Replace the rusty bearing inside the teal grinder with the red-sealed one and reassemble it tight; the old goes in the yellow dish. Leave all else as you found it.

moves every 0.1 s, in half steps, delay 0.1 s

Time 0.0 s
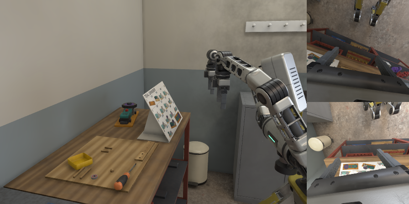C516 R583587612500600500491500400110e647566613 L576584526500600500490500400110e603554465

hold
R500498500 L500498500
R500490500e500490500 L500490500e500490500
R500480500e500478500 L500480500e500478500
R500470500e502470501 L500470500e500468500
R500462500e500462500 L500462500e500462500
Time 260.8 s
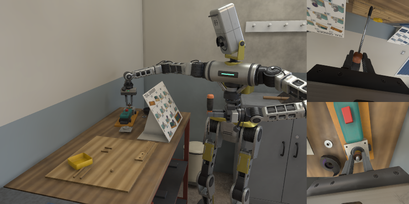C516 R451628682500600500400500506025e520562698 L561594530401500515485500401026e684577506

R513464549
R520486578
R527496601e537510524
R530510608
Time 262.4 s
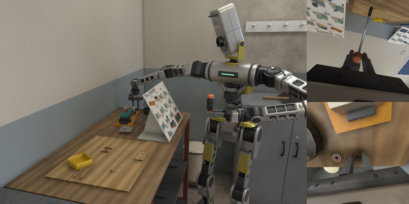C516 R460648716500600500400500506025e527570702 L561594530401500515485500401026e684577506

hold
hold
hold
R500490500
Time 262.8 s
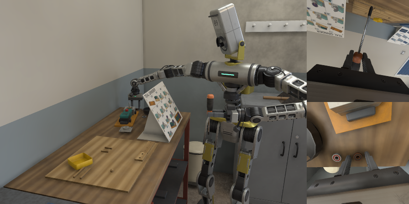C516 R460648716500600500400500506042e527570702 L561594530401500515485500401026e684577506

R500470500
R506450499
R512434496e530486520
R515440495500520500500
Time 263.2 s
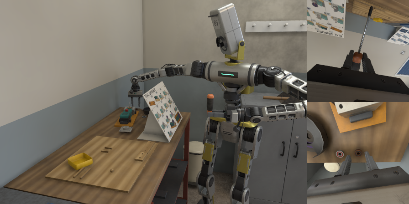C516 R460640716500600500400500506042e529568704 L561594530401500515485500401026e684577506

R518464495500556500500
R520484494500580500500
R525492495500586500500e525502514
R529496493500588500500e532506514
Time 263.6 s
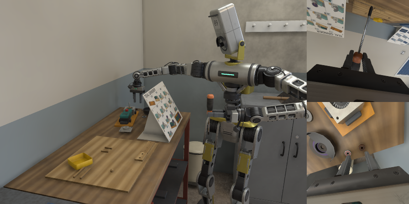C516 R465633715500600501412500547042e535566707 L561594530401500515485500401026e684577506

R530498491500590500500e530508513
R532500492500590500500
R532502492499588502500
R526506493500586500500e523504508
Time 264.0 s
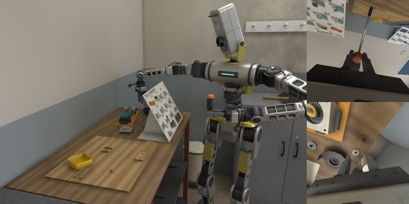C516 R471632713500600501460499592042e542567710 L561594530401500515485500401026e684577506

R517514497500584500500e517510504
R508516498500564500500
R504508498500532500500
R501502498
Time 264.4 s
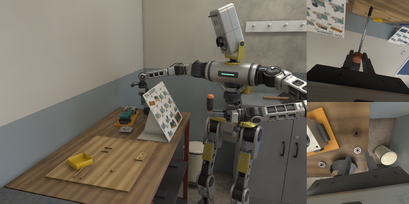C516 R474635712500600501511499599042e546568712 L561594530401500515485500401026e684577506

hold
hold
R500516500498500499503
R500532500
R500544500
